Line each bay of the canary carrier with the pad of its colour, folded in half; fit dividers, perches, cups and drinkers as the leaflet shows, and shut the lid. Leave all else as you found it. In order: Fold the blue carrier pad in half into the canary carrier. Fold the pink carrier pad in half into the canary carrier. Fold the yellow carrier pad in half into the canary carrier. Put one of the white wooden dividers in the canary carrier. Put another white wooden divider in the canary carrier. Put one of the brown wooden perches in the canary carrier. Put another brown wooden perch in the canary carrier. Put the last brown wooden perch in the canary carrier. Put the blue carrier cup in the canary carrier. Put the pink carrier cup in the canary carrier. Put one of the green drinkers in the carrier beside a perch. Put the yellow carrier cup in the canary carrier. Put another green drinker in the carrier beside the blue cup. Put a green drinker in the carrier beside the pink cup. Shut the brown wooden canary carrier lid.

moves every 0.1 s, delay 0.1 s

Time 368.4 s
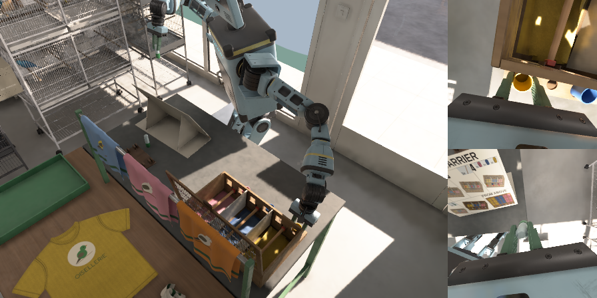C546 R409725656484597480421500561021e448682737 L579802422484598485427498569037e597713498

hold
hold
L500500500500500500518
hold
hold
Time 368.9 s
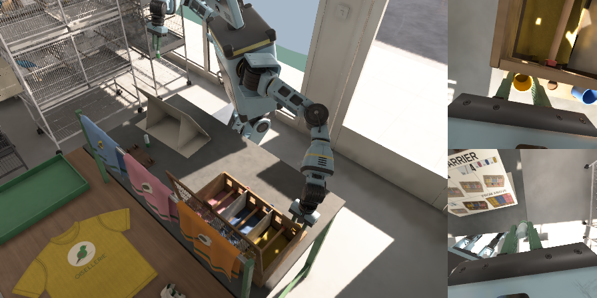C546 R409725656484597480421500561021e448682737 L579803422484598485427499569038e597713498

hold
L500499500
hold
hold
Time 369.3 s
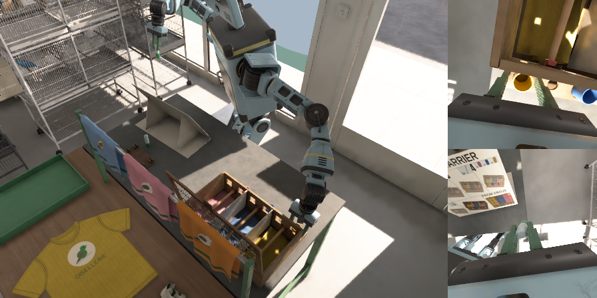C546 R409725656484597480421500561021e448682737 L579803422484598485427499569055e597713498

hold
L500495500
L500488500
L500482501
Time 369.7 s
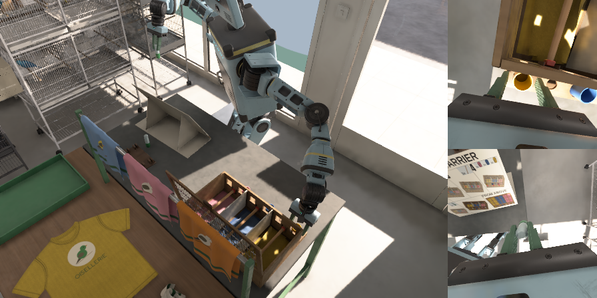C546 R409725656484597480421500561021e448682737 L579801422484598485427499569055e597712498

L500479501
L499477502501500499500
L497474503502500497497
L494466506504500496500
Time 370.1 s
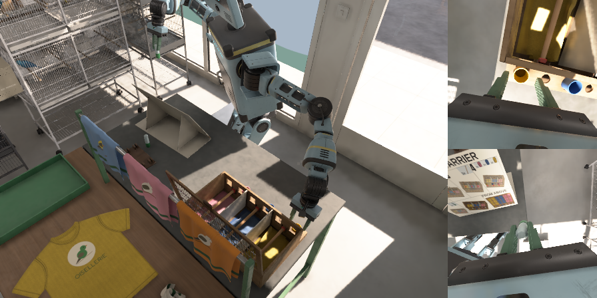C546 R409725656484597480421500561021e448682737 L579791423485598486427499569055e599707499

L489462509505500496500e502477503
L477471514503502497500e503483504
L464484517501504499500
L458493519500504500500
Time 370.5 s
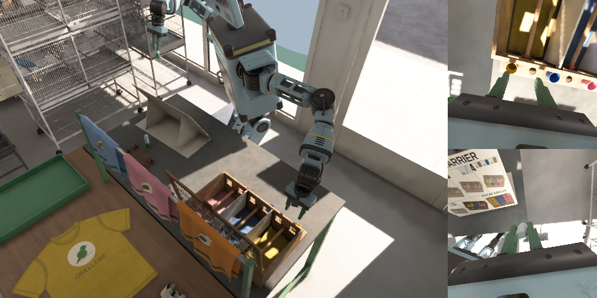C546 R409725656484597480421500561021e448682737 L571778428490599491429500570052e601697501

L456497519500504501500
L456497519499505501500
L456497519499505501500
L456497520500504501500
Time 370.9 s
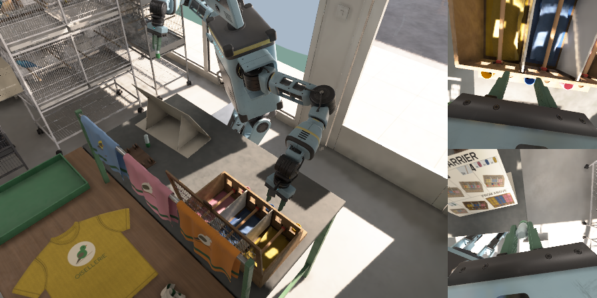C546 R409725656484597480421500561021e448682737 L552776436489599490434500575052e600693500

L456497520500504501500e492501492
L457497519500505501500
L456496519499505501497
L456496519499504501500
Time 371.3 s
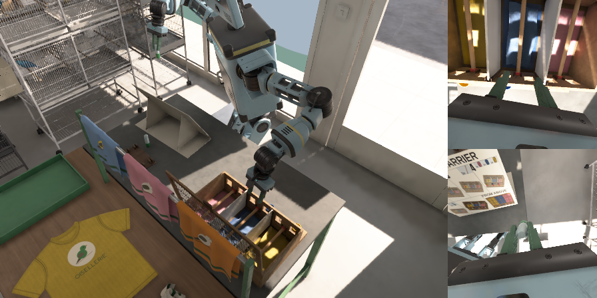C546 R409725656484597480421500561021e448682737 L533774445487599491439499579052e596693497

L456497520500504501500
L457498521500506501500
L458498523500509501500e484508486
L460499526500511501500
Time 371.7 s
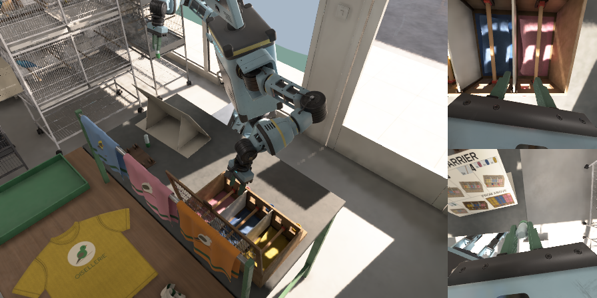C546 R409725656484597480421500561021e448682737 L513773454485598491445500584049e589693490

L461499528500513501500
L462500529500514501500
L461500529500514501500
L461500529500514501500
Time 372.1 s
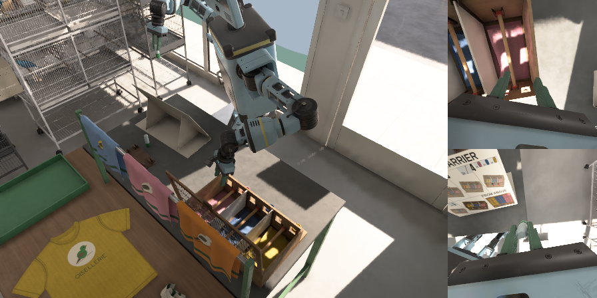C546 R409725656484597480421500561021e448682737 L496773466482598494463499593049e580696484

L464500527500513500500
L478499516500508500500
L493499505
hold
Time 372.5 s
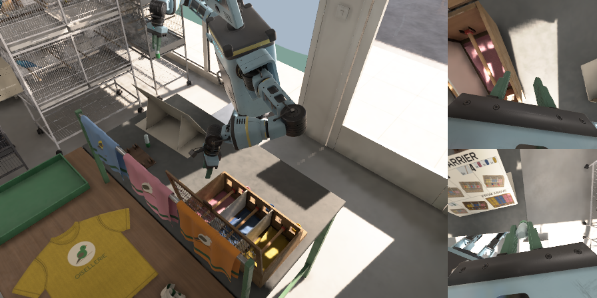C546 R409725656485597480421500561021e448682737 L484773475481598497478499597049e569700478

L501500500
L497500502500501500500
L483500512500506500500
L469500523500511501500
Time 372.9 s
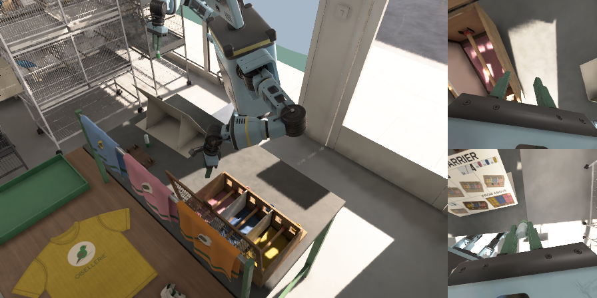C546 R409725656484597479421500561021e448682737 L483773475481598497478499598049e569700478

L461500529500514501500
L461500530499514500500
L462499529499513500500
L461499529500514501497
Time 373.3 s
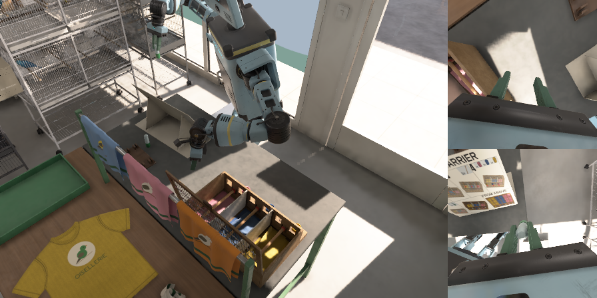C546 R409725656484597480421500561021e448682737 L466773488480598500500500600049e554705474

L461499529500514501500e458507497
L462500529500514501500
L462499529500514501500
L462500529500513500500
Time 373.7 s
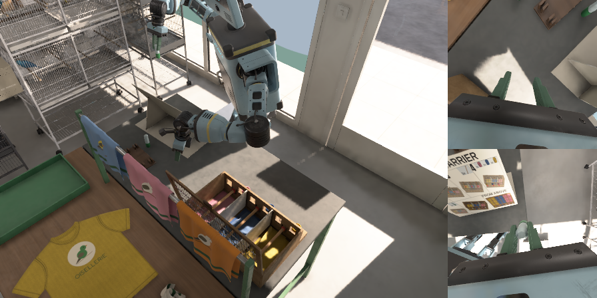C546 R409725656484597480421500561021e448682737 L449772501480598505521500598046e535709472

L462500529500513501500
L463501530500513501500
L465504532500511501500
L468507534500509500500
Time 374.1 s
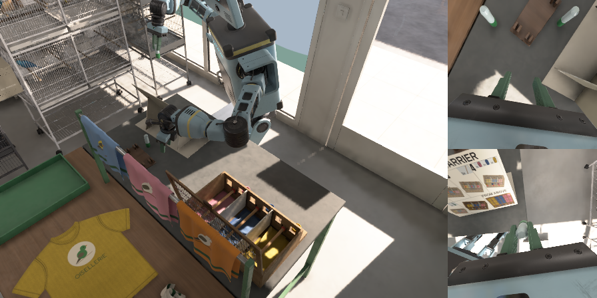C546 R409725656484597480421500561021e448682737 L432773514480598509540500592046e515712476

L470509535500509500500e460505518
L470509535500508501500
L470509535500508501500
L470510535500508500500
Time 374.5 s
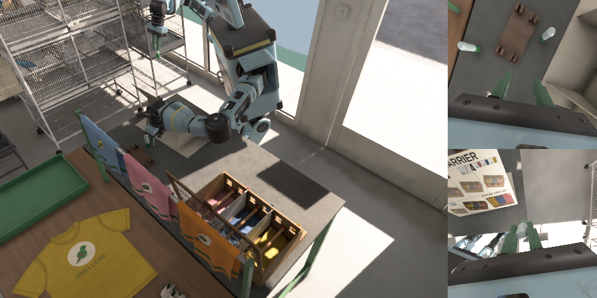C546 R409725656484597480421500561021e448682737 L419776530481598511552500586046e497715484

L470510535500508500500
L470510535500508500500
L470512535500508501500e468505532
L473516532500507501500
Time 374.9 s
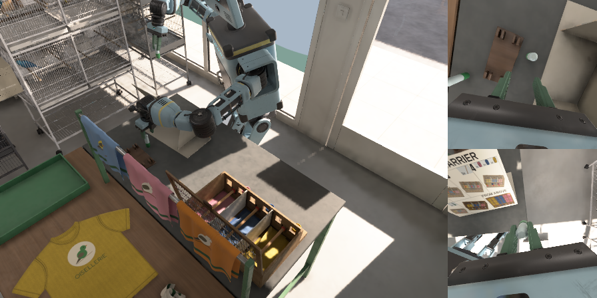C546 R409725656484597480421500561021e448682737 L405781545483598513562500578046e481719496

L482528523500505500500
L492539512
L497536504
L499525501
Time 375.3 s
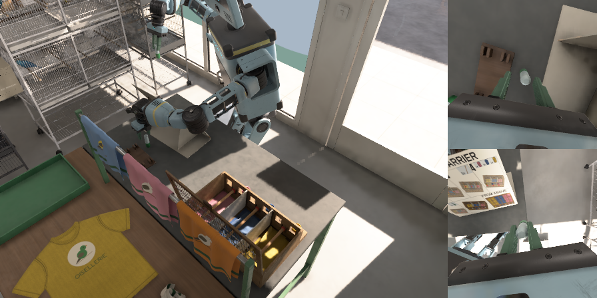C546 R409725656485597480421500561021e448682737 L399795554485598514567500574046e473725508

L500512501
hold
hold
hold
L502501502500500501496
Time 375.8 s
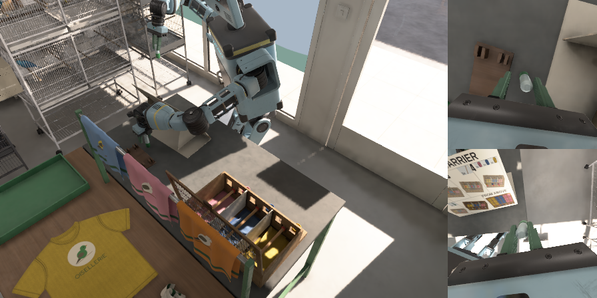C546 R409725656484597479421500561021e448682737 L398799554484598514567500575046e473728510

L505502505
L504501504500500500496
hold
L500500500500500500496
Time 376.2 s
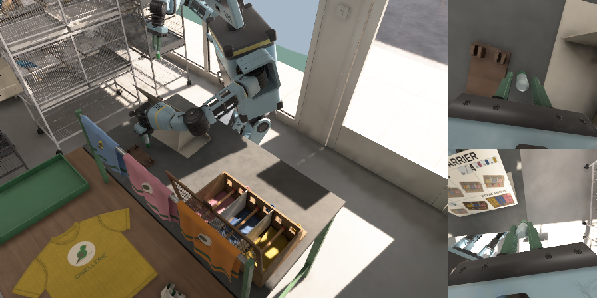C546 R409725656484597480421500561021e448682737 L400800556483598514567501574038e473729509

hold
L500500500500500500496
hold
L500500500500500500496
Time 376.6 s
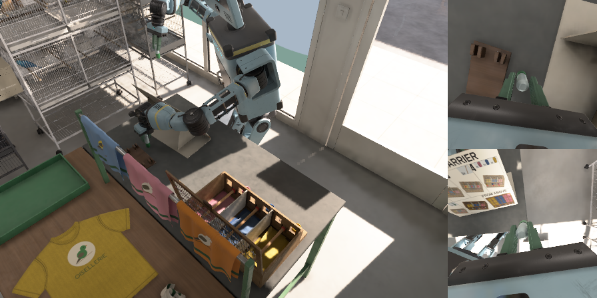C546 R409725656484597480421500561021e448682737 L400800556483598514567501575030e473729509

hold
L500500500500500500496
hold
L500500500500500500496
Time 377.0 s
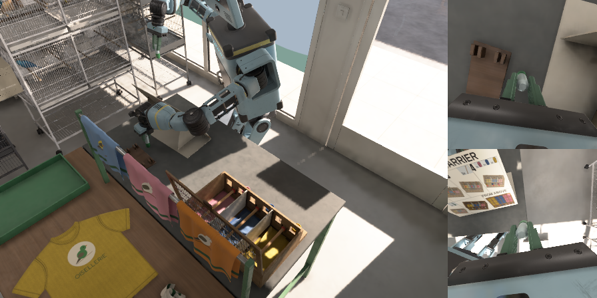C546 R409725656484597480421500561021e448682737 L400800556483598514567501575022e473729509

hold
L500500500500500500496
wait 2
L500489498
L500477496e501486492
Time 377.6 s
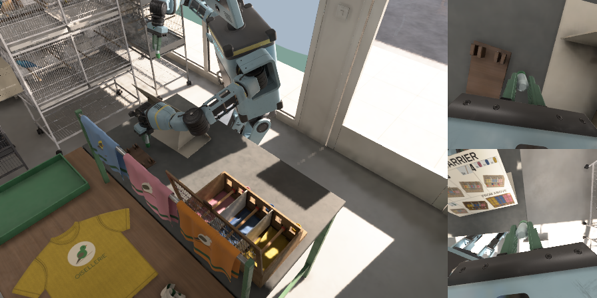C546 R409725656484597480421500561021e448682737 L400800556483598514567501575021e473729509

L502466492500499501500e503480487
L506462487500498500500
L514468478501495500500
L524479471500493500500
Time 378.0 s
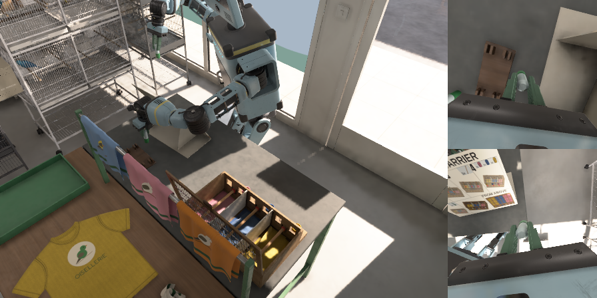C546 R409725656484597479421500561021e448682737 L401786552482597514565501576021e475722504

L528485466500491500500
L528485466500491500500
L529486466500491499500e533489472
L529485466500491499500e534488474
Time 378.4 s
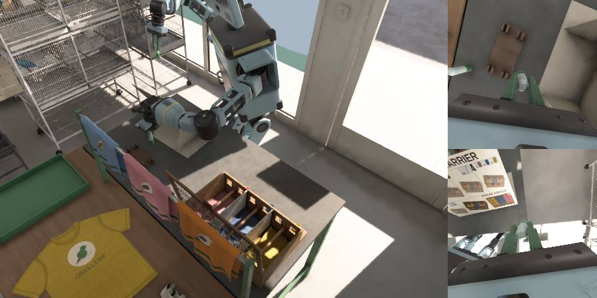C546 R409725656484597479421500561021e448682737 L412778538480597512555501583021e488718490

L529485466500491500500e536489477
L529486466500491500500e537490480
L528485466501491500500
L529487467501491499500
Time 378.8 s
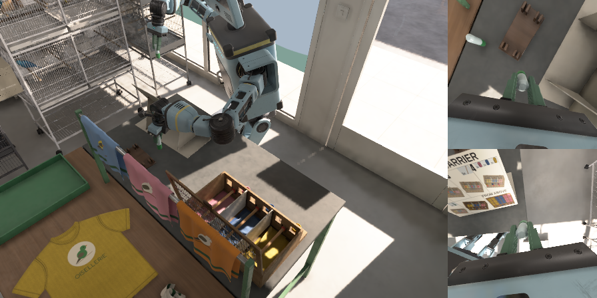C546 R409724656484597479421500561021e448682737 L425771523478597509543501590021e504713480

L530488468500491499500
L532489468500490500500
L535492470500487500500
L537495473500486500500
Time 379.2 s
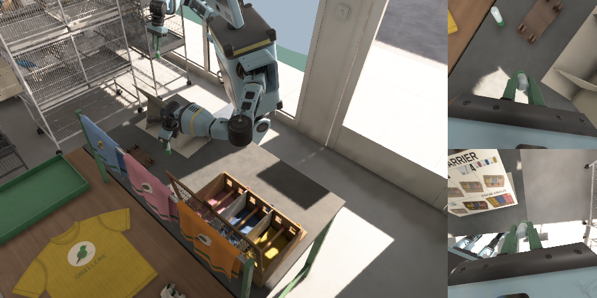C546 R409725656485597479421500561021e448682737 L437766511478597507532501595021e521709474

L537496473500486500500
L537496473500486499500
L538497473500486499500
L539497472500486500500
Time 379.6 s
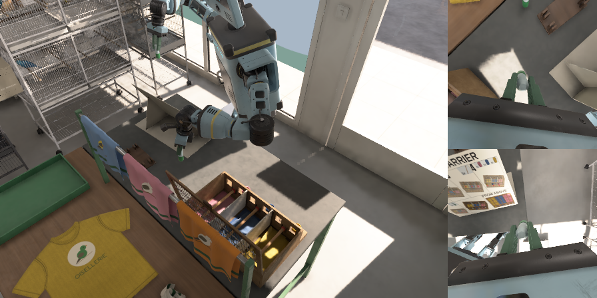C546 R409725656484597479421500561021e448682737 L455764497477597501508501600021e541706472

L539496472500486500500
L536496475501487500500
L521498485500492500500
L506499495
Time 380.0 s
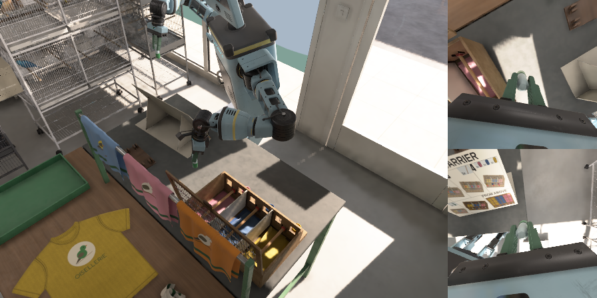C546 R409725656484597479421500561021e448682737 L470762486477597497489500599021e560702475

hold
hold
L500500500
hold
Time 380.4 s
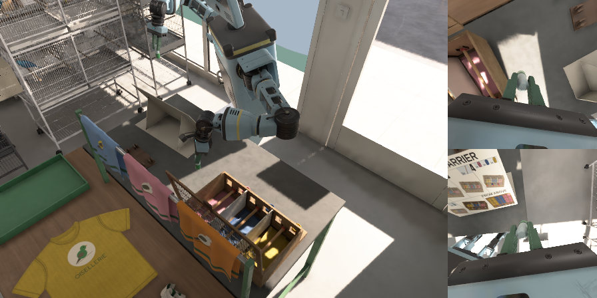C546 R409725656485597480421500561021e448682737 L473762484477597496485500599021e562701476

L509499494500497500500
L524498483501491500500e526497509
L536496475501487500500e535496514
L540496473500486500500
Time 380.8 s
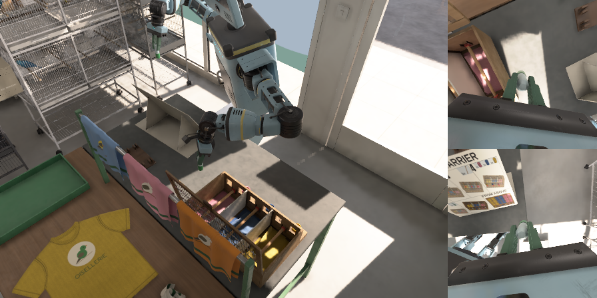C546 R409725656484597479421500561021e448682737 L478761480477597495479500598021e567700477

L541496474500487500500
L541501478500490499500
L541500480500492499500
L543500481500492500500e530496523
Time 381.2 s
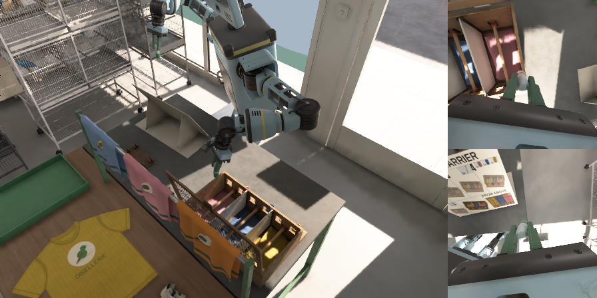C546 R409725656484597480421500561021e448682737 L496760469479597491461500592021e583697486

L543500481500492500500e529498524
L543500481500492500500e526497524
L543500481500492499500e523496523
L542500481500492500500e520497522
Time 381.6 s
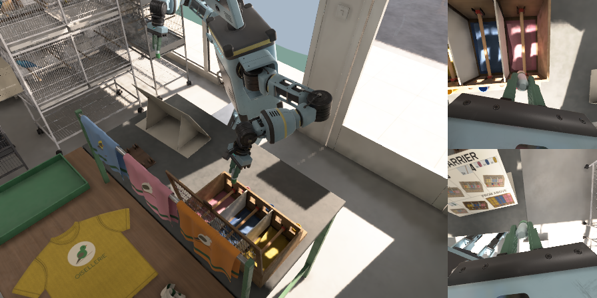C546 R409725656484597479421500561021e448682737 L515760461480597489450500587021e596695496

L543501480500492500500e518498521
L543500481500493500500e516498520
L542500481500493499500e513499517
L542501481500492499500
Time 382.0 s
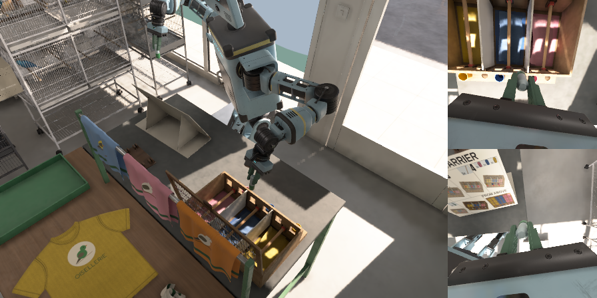C546 R409725656484597479421500561021e448682737 L534760452481597487440499580021e604694506

L542500481500492500500
L543500481500492500500
L539507482500493500500
L533518483500495500500
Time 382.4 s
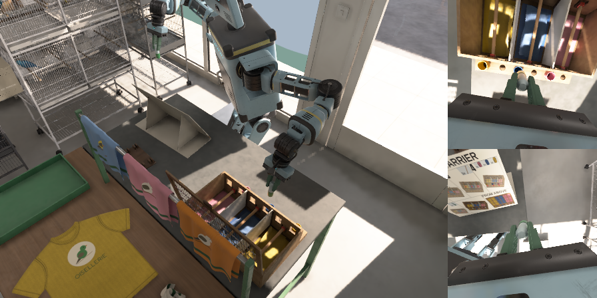C546 R409725656484597479421500561021e448682737 L553760444483597485431499572021e609694512

L524529484499497500500e500515497
L517538485e497518493
L510543488e494518490
L506545492500500499500e493518489
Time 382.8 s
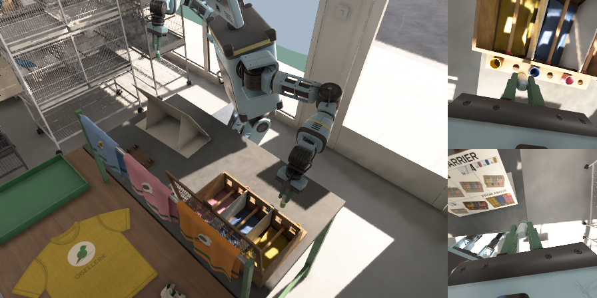C546 R409724656484597479421500561021e448682737 L564772437484597484427499569021e609700511

L502539495
L500529497
L499518499
hold
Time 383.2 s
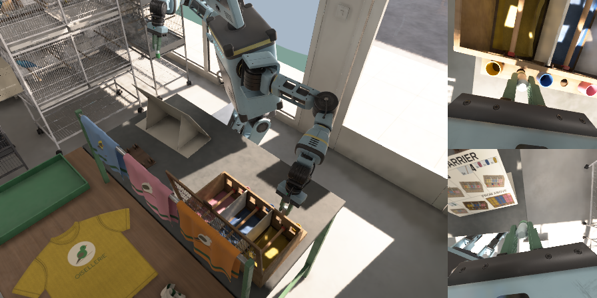C546 R409725656484597480421500561021e448682737 L566789434484597484427500569021e606706507

hold
L500499500
hold
hold
L499500499
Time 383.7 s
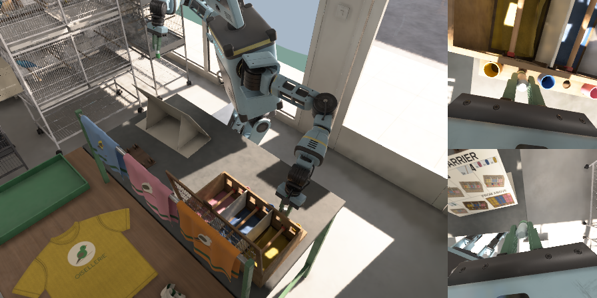C546 R409725656484597480421500561021e448682737 L566791434485597484427500569021e605707507

L499502499
L499503500
L500504500
L500505500
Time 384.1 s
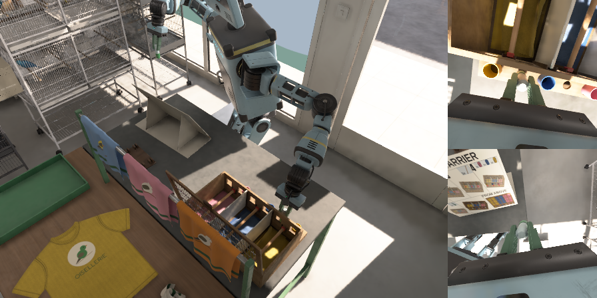C546 R409725656484597480421500561021e448682737 L565792434485597484427500569021e605707506

L500505500
L500505500
L500504500
hold
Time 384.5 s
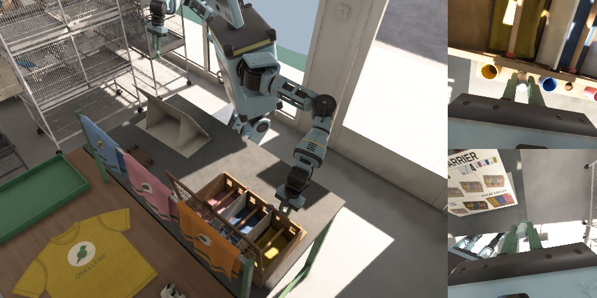C546 R409725656484597480421500561021e448682737 L565794434484597484427500569021e605708506

hold
hold
L500502500
L500504500
L500504500
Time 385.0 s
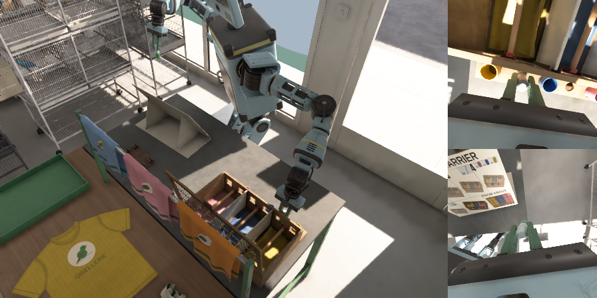C546 R409725656484597479421500561021e448682737 L565795434485597484427500569021e604708505

L500504500
L500504500
L500504500
L500504500
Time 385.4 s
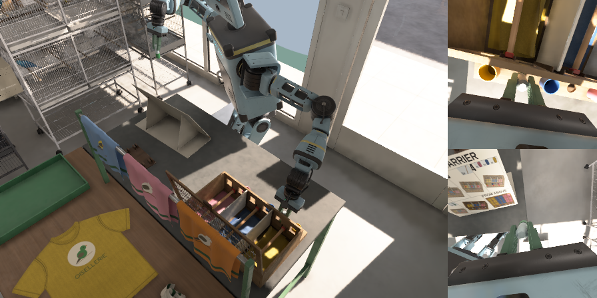C546 R409725656484597480421500561021e448682737 L565797434484597484427500569021e604709505

L500504500
hold
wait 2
L500501500500500500521
hold
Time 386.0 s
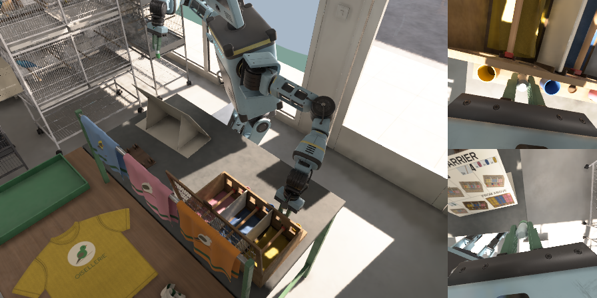C546 R409725656484597479421500561021e448682737 L565797434485597484427500569021e604709505

L501500500
hold
hold
hold
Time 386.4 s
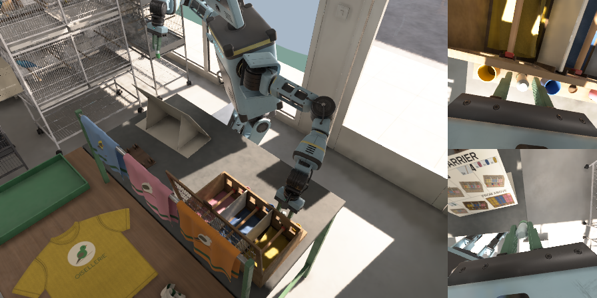C546 R409725656484597480421500561021e448682737 L565797434485597484427500569042e604709505

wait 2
L500493500
L500485500
L500477501
L499472501e505491506
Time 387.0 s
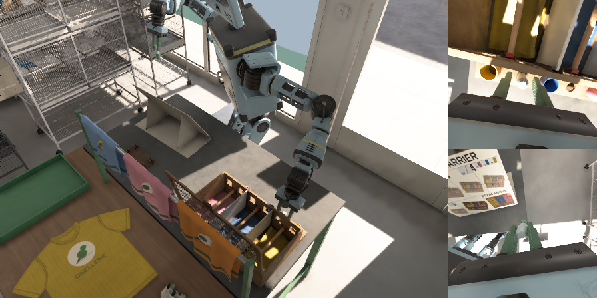C546 R409725656484597480421500561021e448682737 L565794434485597484427500569042e604708505

L496473503502500499500e502491503
L492476506504500497503
L483476510504501497500
L472476513503502497500
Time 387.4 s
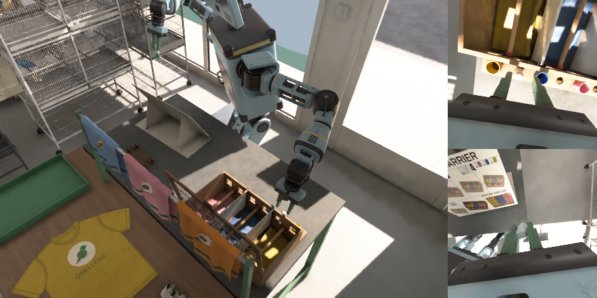C546 R409725656484597480421500561021e448682737 L564783435487598486427500569044e605703507

L464484514502503498500
L458492514501503500500e491498489
L456497515500504501500e491501488
L455497515499504501500e488501486
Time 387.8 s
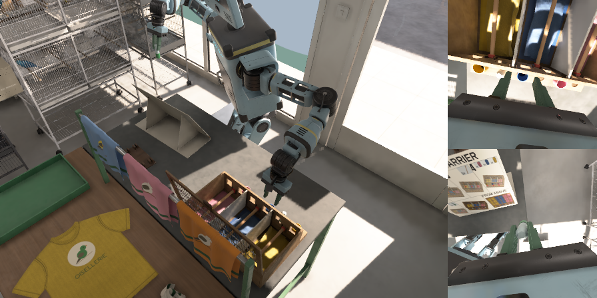C546 R409725656484597480421500561021e448682737 L549775441489599490430499571045e603699503

L456497514499504501500e486501485
L456498515500504501500e483502483
L455496515500504501500e482502482
L455497515499504501500e480502481
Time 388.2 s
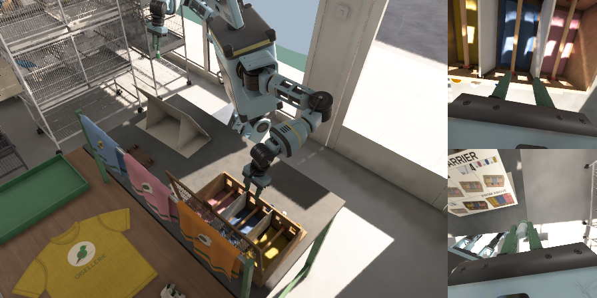C546 R409725656484597480421500561021e448682737 L529774448487599489434499575045e597699497

L456498515499504501500e478503481
L456498516500504501500e476504481
L456499517500505501500e473504481
L456499517499505501500e472504482
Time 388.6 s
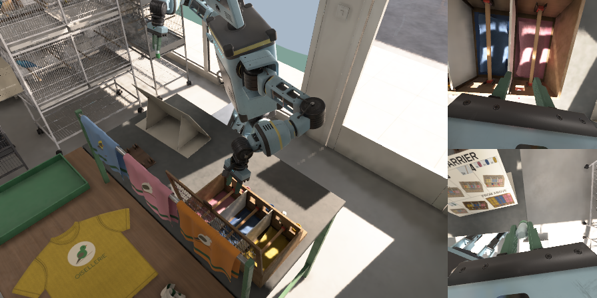C546 R409725656484597480421500561021e448682737 L512773454486598489438499579045e587700488

L457499517499505501500
L457499517500505501503
L457500518500504501500
L457500518499504501500
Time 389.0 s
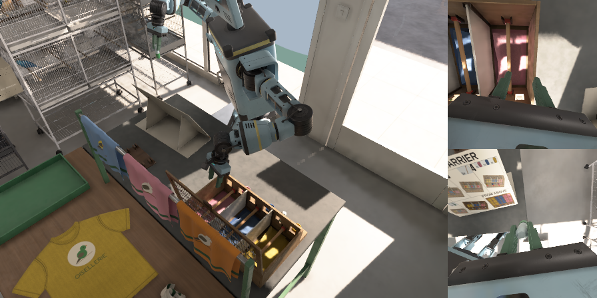C546 R409724656484597479421500561021e448682737 L490773462483598490445499584046e574702480

L457499517499505501500
L456499517500505501500
L457500518500505501500
L457500517499505501500
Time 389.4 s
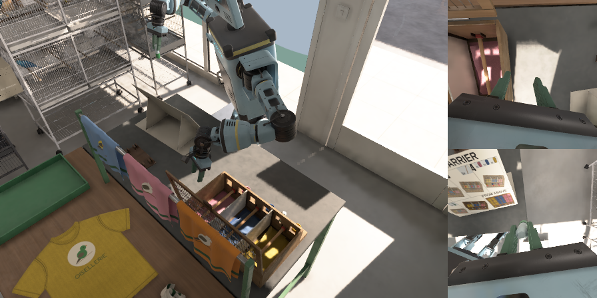C546 R409725656484597480421500561021e448682737 L471772470481598491451499587048e557704474

L457499517499504501500
L456499518500504501500e457501498
L457500518500505501500
L456500517499505501500
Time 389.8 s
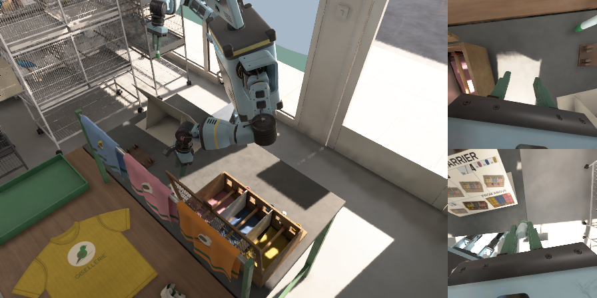C546 R409725656484597480421500561021e448682737 L452772478480598491457499590048e539706472

L457504516499504500500
L457505514500503501500
L457508513500502501500
L456510512500502501500e457504513
